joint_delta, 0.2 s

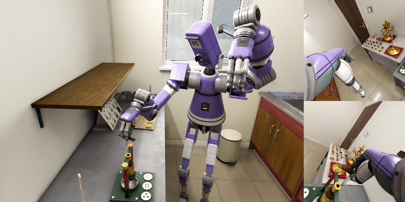R joints 57 28 -6 108 19 -81 17, 613 -286 307, 37 -4 -93, 92 -9 37, 12, tips 15 32 124, 24 59 125, 6 58 126, -10 42 56. L joints 131 12 -42 54 48 -112 26, 586 122 620, 0 0 -100, -100 0 0, 96, tips 15 12 123, 21 -106 124, 4 -106 125, -13 -107 122. Torso joints 472. Base. Camera 1231 104 783, -85 -36 -38, -39 92 0

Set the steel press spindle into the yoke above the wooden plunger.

R510489488486492505501488t502522493i498490497m499489495r500500500 L500500500501500499501500 B500500500
